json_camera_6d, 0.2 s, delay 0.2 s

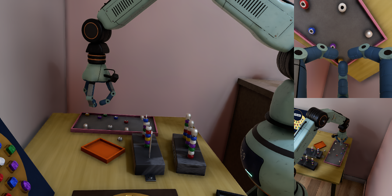R -179 25 763, -7 96 29, -93 3 -36, 19, tips 0 -17 133, 15 9 133, -15 9 133. Base. Camera 1150, 9 -95 -29
{"arm": {"position": [-0.179, 0.025, 0.763], "rotation": [0.349, 0.295, -0.890, -0.934, 0.034, -0.355], "gripper": 0.019, "thumb": [0.000, -0.017, 0.133], "index": [0.015, 0.009, 0.133], "middle": [-0.015, 0.009, 0.133]}, "base": [0.000, 0.000, 0.000]}

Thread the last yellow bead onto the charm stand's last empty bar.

{"arm": {"position": [-0.221, 0.045, 0.812], "rotation": [0.169, 0.300, -0.939, -0.982, -0.027, -0.186], "gripper": 0.019, "thumb": [0.000, -0.017, 0.133], "index": [0.015, 0.009, 0.133], "middle": [-0.015, 0.009, 0.133]}, "base": [0.000, 0.000, 0.000]}
